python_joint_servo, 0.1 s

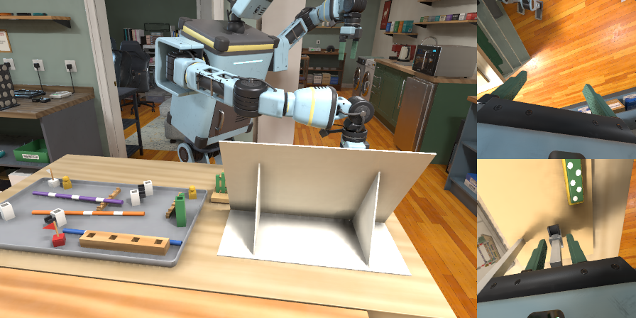R joints 98 6 -82 45 78 -87 4, 628 -88 923, 0 0 -100, -57 82 -1, 39. L joints 20 119 18 109 125 -98 25, 347 430 1230, 0 0 -100, 0 100 0, 110. Torso joints 470. Base. Camera 943 -937 1339, -62 68 -40, 74 68 1
right.servo_j([1.706, 0.101, -1.438, 0.781, 1.357, -1.521, 0.062])
right.gripper.move(0.039)
left.servo_j([0.349, 2.083, 0.320, 1.897, 2.173, -1.702, 0.444])
left.gripper.move(0.110)
torso.move(0.470)
base.move(0.000, 0.000, 0.000)

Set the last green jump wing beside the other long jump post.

right.servo_j([1.769, 0.122, -1.446, 0.827, 1.406, -1.572, 0.086])
left.servo_j([0.348, 2.082, 0.319, 1.898, 2.173, -1.701, 0.444])
